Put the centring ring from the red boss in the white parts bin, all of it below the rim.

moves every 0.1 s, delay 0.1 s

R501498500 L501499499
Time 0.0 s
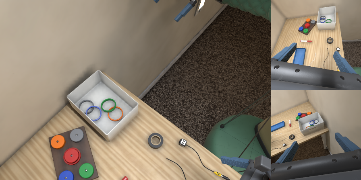C562 R529662420434557452442501581110e622721514 L550663276432566533567536565110e661623156

L496501501
L487503503501498500500
R502499499 L474507506502496499500
L463511509502495498500
R501499500 L456514511503494498500
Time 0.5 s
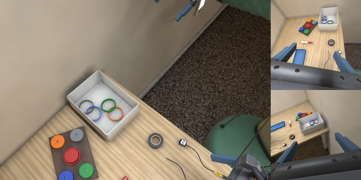C562 R529662420434557452442501581110e622720514 L544665278432566533565534568110e654623157

L454515512503494498500e450497518
L453516512504493498500e450498520
L453516512504492498500
R502498499 L454517511503492498500
L454517511503492498500
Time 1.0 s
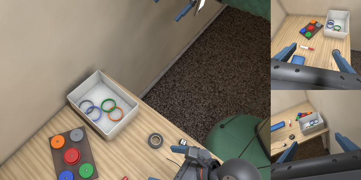C562 R529662420434557452442501581110e622721514 L516675285432568528557526578110e629621167

L453519511504492498500
L454520511504492498500
L454520511504492498500e457512527
L455520510504492498500e460512527
L455521510504492498500e460515529
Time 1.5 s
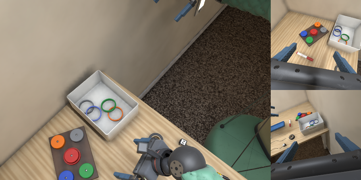C562 R529662420434557452442501581110e622720514 L491686292432569523547518587110e607626180

L456521510504492498490e462516530
L456523511504492498500
L456524510504492498487
L457526510503492498500
L458527509503492498490
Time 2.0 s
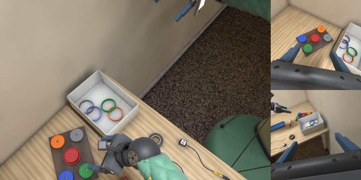C562 R529662420434557452442501581110e621720514 L466699298433572518534509593089e589634195

L460528509504493499500
L461531508504493499500
L464533507503493498500
L468535506503493498500e475525536
Re498499500 L476531504502494499500e481524530
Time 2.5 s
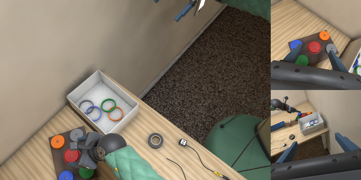C562 R529662420434557452442501581110e621720514 L445717304434574513522502597079e574646212

L486524502502496500500e487522520
L494513500
L499505498
hold
L501498500
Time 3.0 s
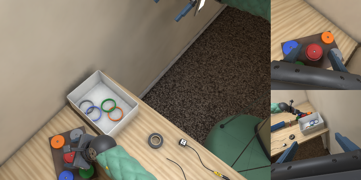C562 R529662420434557452442501581110e621720514 L439727305434574512518500598079e570653219

hold
hold
hold
L502496498
R502498499
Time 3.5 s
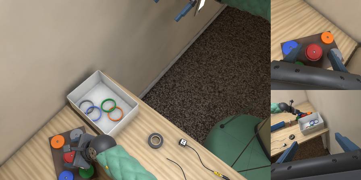C562 R529662420434557452442501581110e621720514 L439727305434574512518500598079e570653220

L502497499
hold
hold
L497505500
L494513501500499500500
L495521501
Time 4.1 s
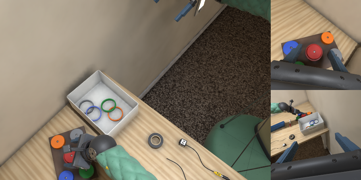C562 R529662420434557452442501581110e621720514 L438727305434574512517500598079e569653220

L497525500
L500522499
L501514499500500500500
L502506499
hold
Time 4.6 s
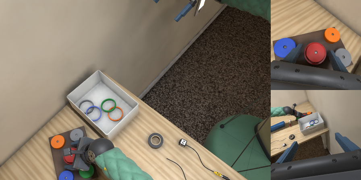C562 R529662420434557452442501581110e621720514 L436738305434574511517500599079e568660223

hold
L501498500500500500477
hold
hold
hold
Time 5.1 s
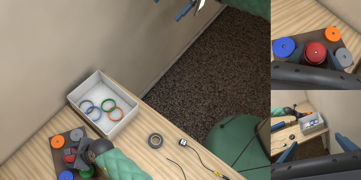C562 R529662420434557452442501581110e621720514 L436739306434575511517500599066e568661223

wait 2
L502492499
L502484499
L501476499
L502472501500501500500
L504464509500505500500e497483504
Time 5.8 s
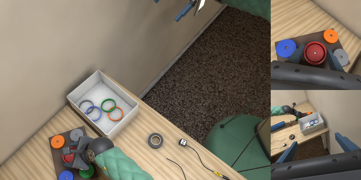C562 R529662420434557452442501581110e621720514 L436734305434574511517500599066e568658222

L507457518500508500500e497480505
L511461530500510500500e495484510
L514469539500512500500e493488514
L516479547500514500500
L516481550501514500500
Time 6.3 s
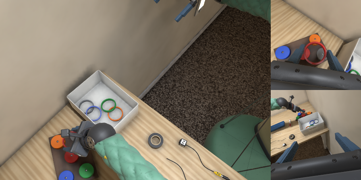C562 R529663420434557452442501581110e621721514 L441716318437575520531501595066e568647223

L518490551501515500500
L518492551500515500500
L518495552500514500500e487505527
L519497554501514500500e487506528
L517499550501512500500
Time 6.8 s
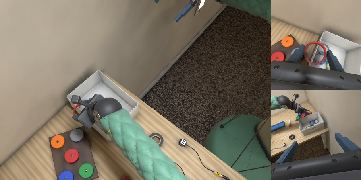C562 R529662420434557452442501581110e621720514 L450711345444575537555500583066e564646232

L516501545500510500500
L513501536500507500500
L510499525500504500500
L506499513
L503498503
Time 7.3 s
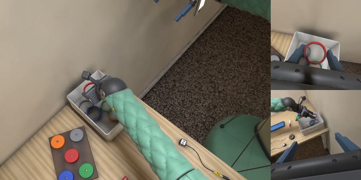C562 R529662420434557452442501581110e621720514 L457711367451575545568500573066e560648242

hold
hold
L500509501
L498521503500500501500e496515512
L497536504e495526515
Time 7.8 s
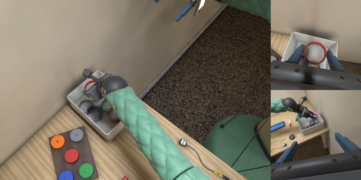C562 R529662420434557452442501581110e621720514 L457713368451575545568500573066e560649243

L497543504e496531515
L499543502e496531515
L500536500e498525512
L502524500
L502515500
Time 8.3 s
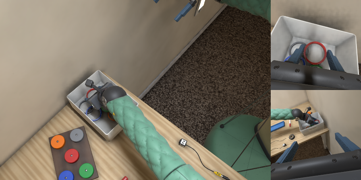C562 R529662420434557452442501581110e621720514 L455734370451574545568500573066e558661247

L502506500
hold
hold
hold
L501498499501500500514
hold
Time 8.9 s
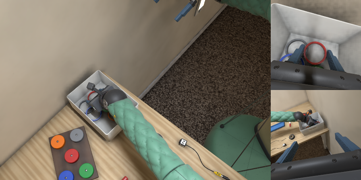C562 R529662420434557452442501581110e621720514 L456738370451574545568500573066e558663248

hold
hold
L502492500
L502481499
L502467498
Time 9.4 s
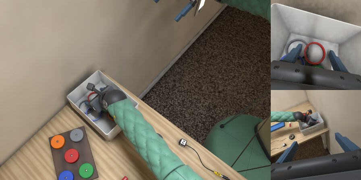C562 R529662420434557452442501581110e621720514 L456738370451574546568500573080e558663248

L503455497e498479501
L506448495500500500531e500474496
L510447492e502474493
L513448488
L518448485
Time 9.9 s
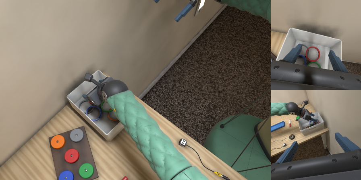C562 R529663420434557452442501581110e621720514 L458716368451574546568500573090e560650243

L520458483
L518470484
L512483490e503492494
L506492495e500497500
hold
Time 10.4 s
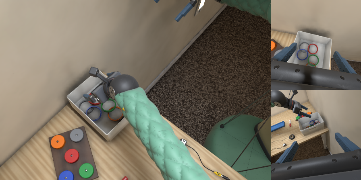C562 R529662420434557452442501581110e621720514 L465697361451574546568500573110e565639232

hold
hold
hold
hold
hold
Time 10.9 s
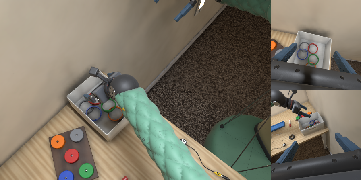C562 R529662420434557452442501581110e621720514 L466697360451574546568500573110e565638232

hold
hold
hold
hold
hold
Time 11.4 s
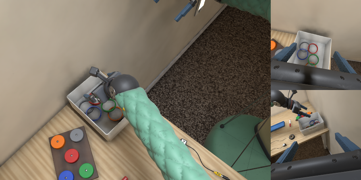C562 R529662420434557452442501581110e621720514 L466697360451574546568500573110e565638232

hold
hold
hold
hold
hold
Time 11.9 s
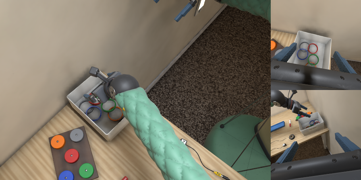C562 R529662420434557452442501581110e621720514 L466697360451574546568500573110e565638232

done
